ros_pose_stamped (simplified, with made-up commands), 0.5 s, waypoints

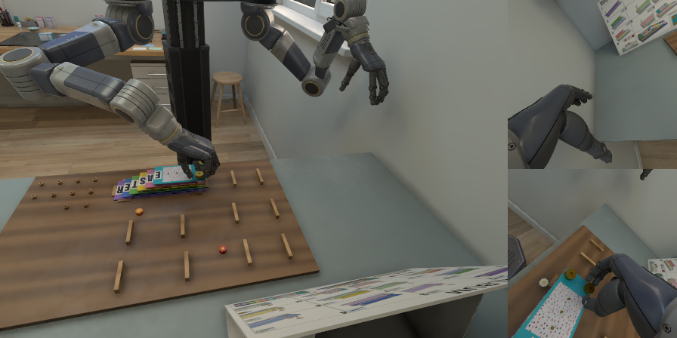R 480 -156 874, 0 0 -100, 16 99 0, 26, tips 15 27 124, 24 68 126, 6 67 125, -10 40 66, -22 39 59. L 495 336 1033, 4 1 -100, -99 -10 -4, 96, tips 15 12 123, 21 -106 124, 4 -106 125, -13 -107 122, -28 -104 102. Base. Camera 1000 -305 1311, -67 41 -62, 47 88 8
right_pose: {position: {x: 0.4803, y: -0.1563, z: 0.8736}, orientation: {x: 0.082, y: 0.997, z: -0.002, w: 0.000}}
right_gripper: {position: 0.0258}
right_thumb: {thumb_x: 0.0146, thumb_y: 0.0267, thumb_z: 0.1242}
right_index: {index_x: 0.0237, index_y: 0.0678, index_z: 0.1258}
right_middle: {middle_x: 0.0062, middle_y: 0.0672, middle_z: 0.1252}
right_ring: {ring_x: -0.0100, ring_y: 0.0398, ring_z: 0.0655}
right_little: {little_x: -0.0216, little_y: 0.0386, little_z: 0.0592}
left_pose: {position: {x: 0.4950, y: 0.3363, z: 1.0327}, orientation: {x: -0.743, y: 0.669, z: -0.011, w: 0.016}}
left_gripper: {position: 0.0960}
left_thumb: {thumb_x: 0.0151, thumb_y: 0.0120, thumb_z: 0.1231}
left_index: {index_x: 0.0211, index_y: -0.1057, index_z: 0.1242}
left_middle: {middle_x: 0.0040, middle_y: -0.1062, middle_z: 0.1253}
left_ring: {ring_x: -0.0125, ring_y: -0.1069, ring_z: 0.1216}
left_little: {little_x: -0.0281, little_y: -0.1044, little_z: 0.1022}
base: {forward: 0.0000, left: 0.0000, turn_left: 0.000}

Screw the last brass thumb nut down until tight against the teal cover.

right_pose: {position: {x: 0.4815, y: -0.1555, z: 0.8733}, orientation: {x: -0.074, y: 0.997, z: -0.001, w: 0.000}}
right_gripper: {position: 0.0147}
right_thumb: {thumb_x: 0.0146, thumb_y: 0.0329, thumb_z: 0.1243}
right_index: {index_x: 0.0238, index_y: 0.0624, index_z: 0.1255}
right_middle: {middle_x: 0.0062, middle_y: 0.0622, middle_z: 0.1252}
right_ring: {ring_x: -0.0101, ring_y: 0.0398, ring_z: 0.0652}
right_little: {little_x: -0.0210, little_y: 0.0388, little_z: 0.0594}
left_pose: {position: {x: 0.4949, y: 0.3369, z: 1.0325}, orientation: {x: -0.743, y: 0.669, z: -0.011, w: 0.016}}
left_thumb: {thumb_x: 0.0150, thumb_y: 0.0120, thumb_z: 0.1231}
